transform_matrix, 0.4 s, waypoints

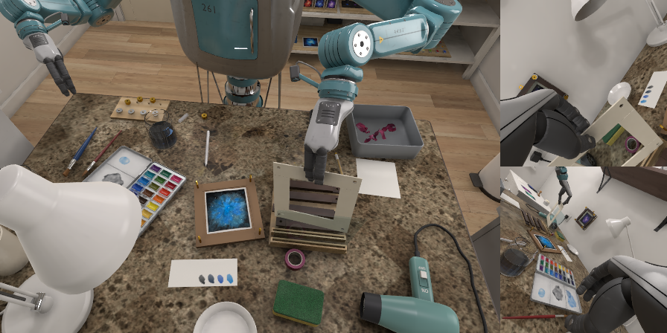R 477 -319 173, 22 26 -94, 61 72 34, 34, tips 15 23 124, 21 71 126, 5 71 125. L 602 346 224, 21 12 -97, -98 5 -21, 0, tips 15 -42 124, 21 -53 125, 5 -54 125. Base. Camera 946 327 672, -58 -18 -80, -30 95 0
right matrix: -0.763 0.606 0.225 0.477 0.646 0.718 0.259 -0.319 -0.004 0.343 -0.939 0.173; gripper: 0.034; thumb: 0.015 0.023 0.124; index: 0.021 0.071 0.126; middle: 0.005 0.071 0.125
left matrix: -0.020 -0.977 0.211 0.602 -0.992 0.046 0.120 0.346 -0.127 -0.206 -0.970 0.224; gripper: 0.000; thumb: 0.015 -0.042 0.124; index: 0.021 -0.053 0.125; middle: 0.005 -0.054 0.125
base: 0.000 0.000 0.000

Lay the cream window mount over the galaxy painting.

right matrix: -0.763 0.606 0.225 0.477 0.646 0.718 0.259 -0.319 -0.005 0.343 -0.939 0.173; thumb: 0.015 0.022 0.125
left matrix: -0.523 -0.713 0.466 0.567 -0.686 0.677 0.267 0.283 -0.506 -0.180 -0.844 0.240; thumb: 0.018 -0.063 0.115; index: 0.020 -0.039 0.119; middle: 0.004 -0.046 0.121
